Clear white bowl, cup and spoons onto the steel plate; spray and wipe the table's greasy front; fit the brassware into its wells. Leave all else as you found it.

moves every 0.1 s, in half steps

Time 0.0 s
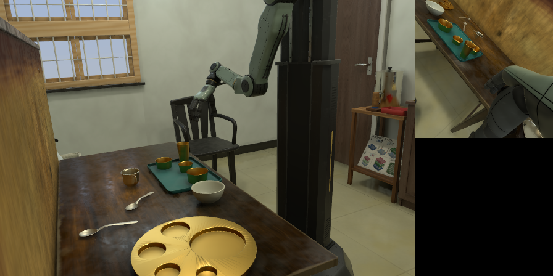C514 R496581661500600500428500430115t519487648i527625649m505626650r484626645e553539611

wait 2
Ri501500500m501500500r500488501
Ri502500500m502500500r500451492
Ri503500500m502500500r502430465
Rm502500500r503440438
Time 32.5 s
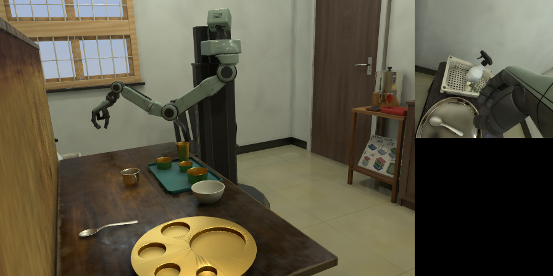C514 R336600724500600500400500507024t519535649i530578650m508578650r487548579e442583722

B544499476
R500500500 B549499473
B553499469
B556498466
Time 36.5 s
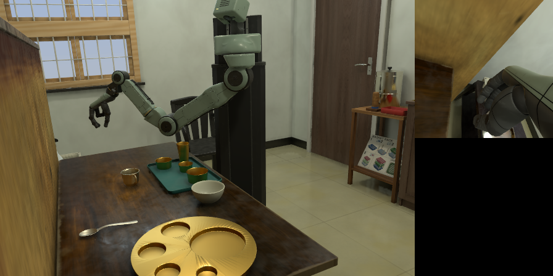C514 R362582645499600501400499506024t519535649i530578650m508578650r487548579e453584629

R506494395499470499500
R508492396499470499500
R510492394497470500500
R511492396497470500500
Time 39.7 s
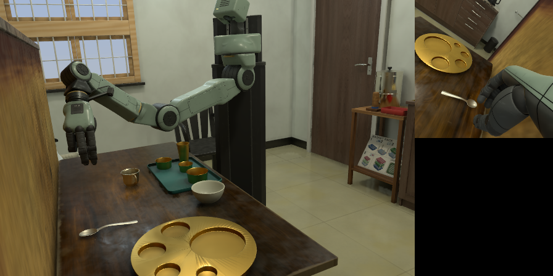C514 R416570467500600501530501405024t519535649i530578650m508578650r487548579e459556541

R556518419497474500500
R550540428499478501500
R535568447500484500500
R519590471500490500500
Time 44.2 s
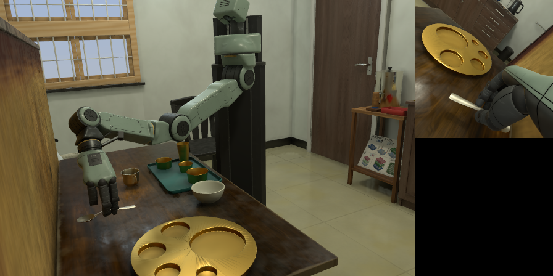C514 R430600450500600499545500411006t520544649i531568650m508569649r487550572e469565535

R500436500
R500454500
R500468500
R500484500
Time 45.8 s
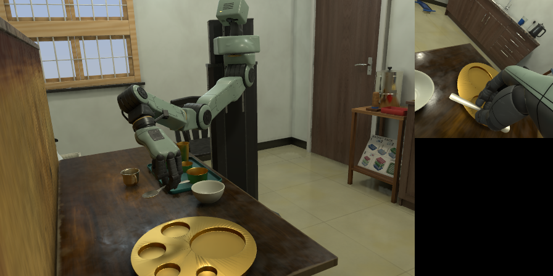C514 R476589459500600500566500425006t520544649i531568650m508569649r487550572e491559550

B449497559
B451497557
B455498551
B461498544
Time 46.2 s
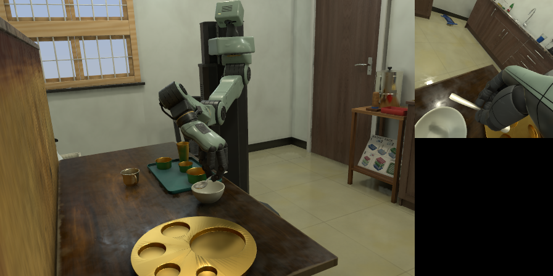C514 R506589473500600500578500438006t520544649i531568650m508569649r487550572e505559565

B468499537
B476499527
R498502499 B485499517
R495502497
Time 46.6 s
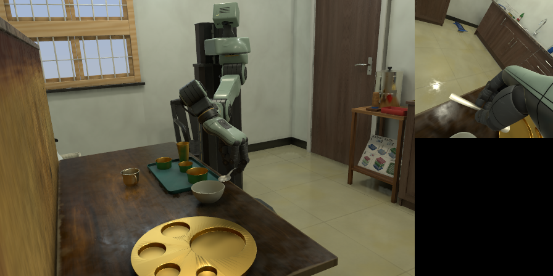C514 R520589482500600500583500445006t520544649i531568650m508569649r487550572e511560573

B497500496
R500500498 B494500486
B488500475
R497494505 B484500464
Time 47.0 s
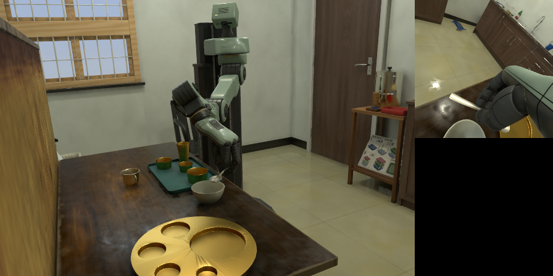C514 R510589485500600500581500442006t520544649i531568650m508569649r487550572e505559577

R497498503500502500500 B480500454
R496502499 B477501447
R498500501 B474501441
B472501438
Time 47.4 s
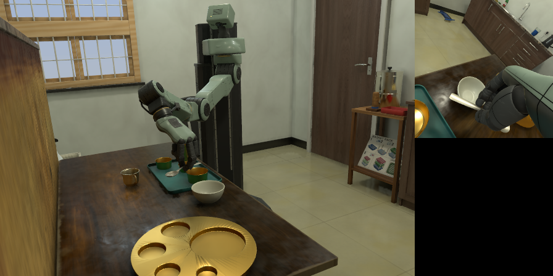C514 R476589499500600500571500429006t520544649i531568650m508569649r487550572e485559591

B471501436
B472502436
R500500500 B473502438
B475501444
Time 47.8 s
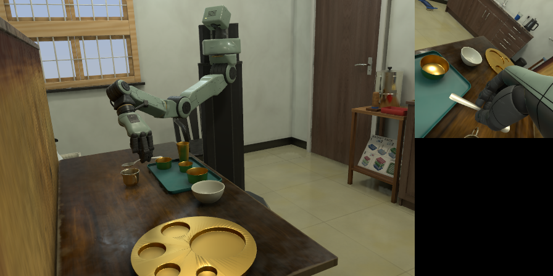C514 R437589524500600500556500417006t520544649i531568650m508569649r487550572e464559612

B478501451
B482501458
B486501468
R503502497 B490501479
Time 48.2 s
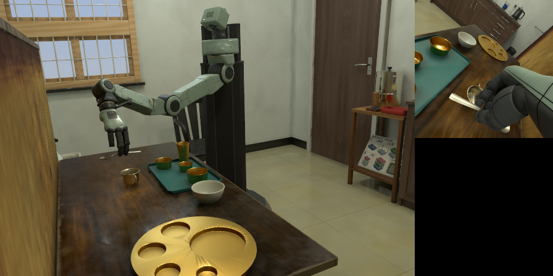C514 R414589545500600500545500411006t520544649i531568650m508569649r487550572e452559628

B495500491
R504500496
hold
Rt502504499m500497499
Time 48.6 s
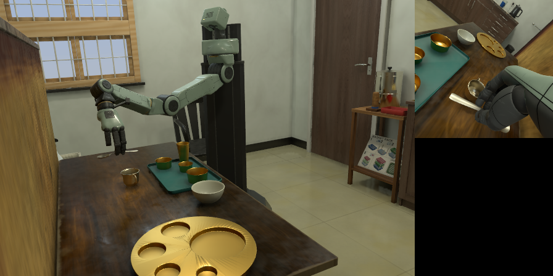C514 R412589547500600500543500410006t520544649i531568650m508569649r487550572e451559631

hold
hold
hold
hold
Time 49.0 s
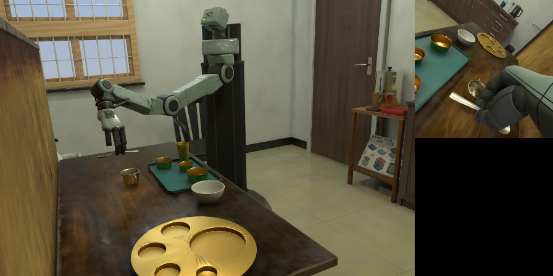C514 R412589547500600500544500410006t520543649i531568650m508568649r487550572e451559631

hold
R490502510500504500500
R477504522500508500500
R460506539500512500500
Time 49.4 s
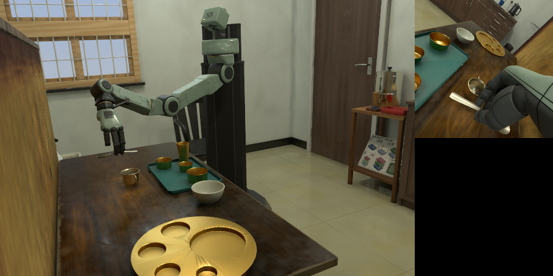C514 R409589550500600500541500409006t520543649i531568650m508568649r487550572e450561632

R447510554500516500500
R437512564500520500500
R432514571500522500500t500505498
R430514574500524500500
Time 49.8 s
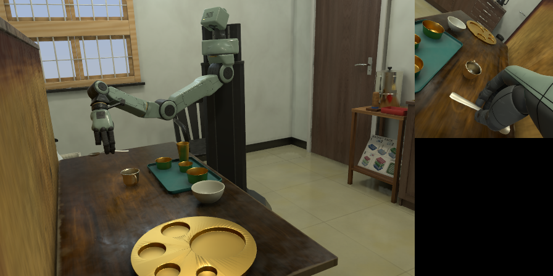C514 R396592563500600500527500404006t520543649i531568650m508568649r487550572e445567641

R431514575500524500500
R432512577500524500500
R435514580501524501500
R438514582503524500500
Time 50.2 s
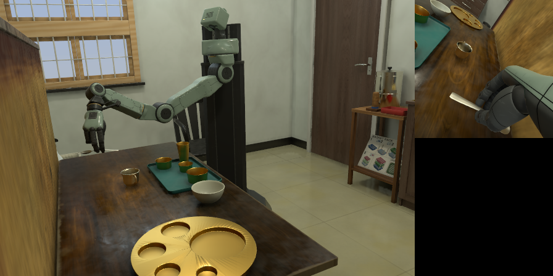C514 R380595581500600499508500400005t520543648i531568650m508568649r487550572e440572652

R439514584501524499500
R442514587500524500500
R445514587501524501500
R449514588501524501500
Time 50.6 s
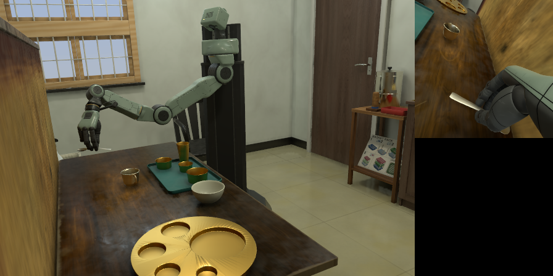C514 R367598600500600500489500401005t520543648i531568650m508568649r487550572e437576663

R453514590500524500500
R456514593500524500500
R457514594501524501500
R460512594501524501500
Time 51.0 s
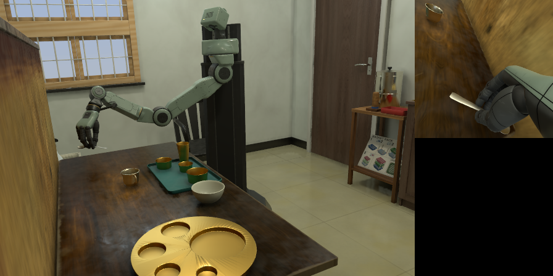C514 R357601621500600500471500404005t520543648i531568650m508568649r487550572e435581674

R465514596500524500500
R467514598500524500500
R469514600503524500500
R473514599503524500500
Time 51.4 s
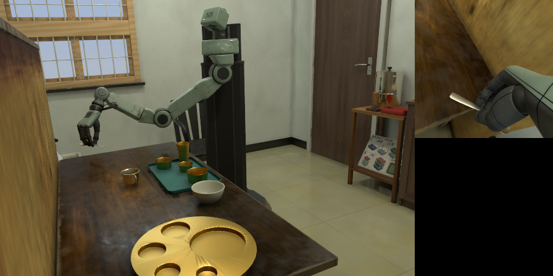C514 R349605642500600500454500411005t520543648i531568650m508568649r487550572e435585685

R477514600500524500500
R481514602500524500500
R483514600501524501500
R486514600501524501500
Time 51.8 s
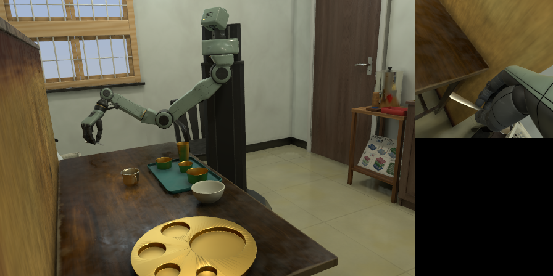C514 R345608665500600499438499422005t520543648i531568650m508568649r487550572e437589696

R490514602501526499500
R494514603501526499500
R496514605501524501500
R500516603501524501500
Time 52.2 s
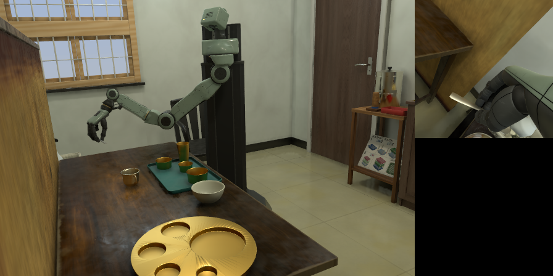C514 R343611688500600500424500435005t520543648i531568650m508568649r487550572e439592706

R504514602501524499500t500504499
R507512602501524499500
R508514603500526500500
R513518602501526501500
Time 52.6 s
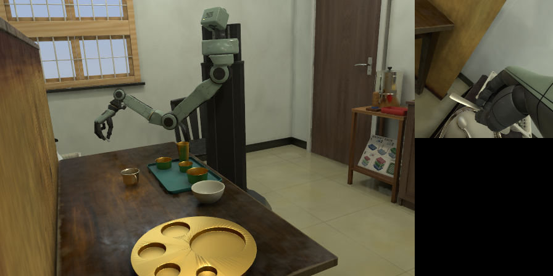C514 R344614711500600499413500451006t520543648i531568650m508568649r487550572e443596716

R515522599501524501500
R514542589501522499500
R512560575501518499500
R509582550500512500500
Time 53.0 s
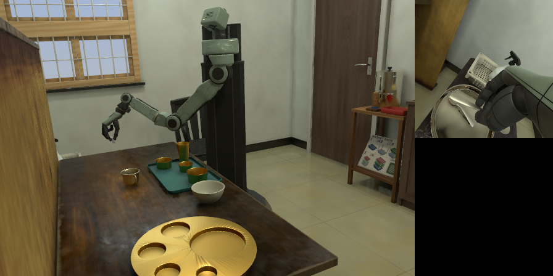C514 R347623731500600500406500467006t520543648i531568650m508568649r487550572e449600722

R504596524501506501500
R501600507
R500594500
R500586497
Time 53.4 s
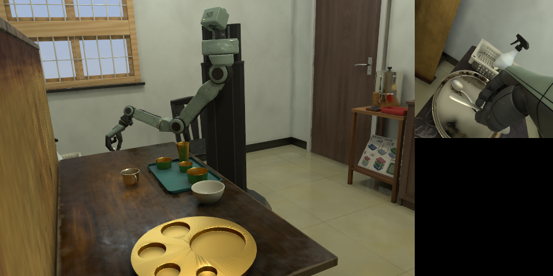C514 R348645735500600500405500469006t520543648i531568650m508568649r487550572e454605722

R500574497
R501568496
R500562497
R500550497
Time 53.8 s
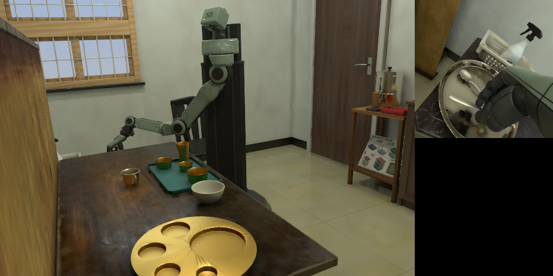C514 R348659735500600500405500469006t520543648i531568650m508568649r487550572e456606721

R500536500
R500526500
R500520500
R501512499
